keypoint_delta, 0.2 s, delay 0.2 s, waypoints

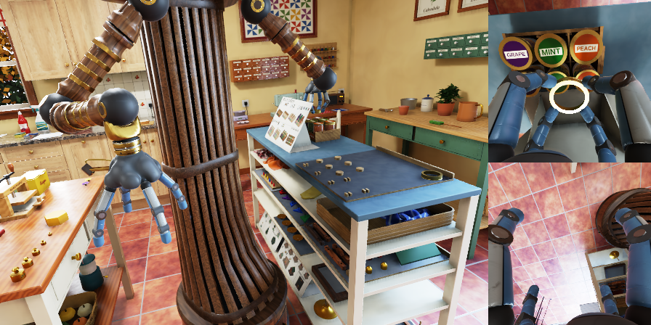R -280 350 633, 0 100 0, 73 0 68, 195, tips 0 -110 179, 109 0 179, 0 109 179, -109 0 179. L 427 317 1828, 0 100 -1, 82 -1 -57, 67, tips 0 43 179, 44 0 178, 0 -44 179, -43 0 179. Base. Camera 505, -3 33 94, 100 9 0

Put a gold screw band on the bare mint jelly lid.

R500500500m500500500 L489515531492501514510500490t500491497i489500497m500513495r512500496 B500500499
